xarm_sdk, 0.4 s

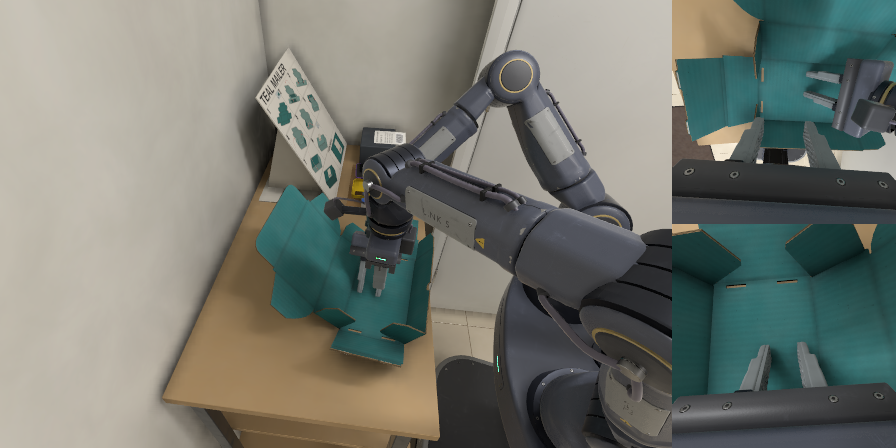R 468 3 18, -4 59 -81, 100 8 1, 30. L 439 65 169, 0 -5 -100, 6 -100 5, 45. Base. Camera 387 474 680, 23 -68 -70, -95 -33 0
right.set_servo_cartesian([468.3, 2.9, 18.1, 179.5, -36.0, 94.7])
right.set_gripper_position(231)
left.set_servo_cartesian([439.1, 64.6, 168.7, 176.9, 0.1, 3.7])
left.set_gripper_position(348)
base.move(0.0, 0.0, 0.0)

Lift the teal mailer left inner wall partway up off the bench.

right.set_servo_cartesian([465.9, 19.0, 6.6, 179.6, -35.2, 94.7])
right.set_gripper_position(232)
left.set_servo_cartesian([439.5, 64.0, 168.4, 176.9, 0.1, 3.7])
base.move(0.0, -0.2, 0.0)
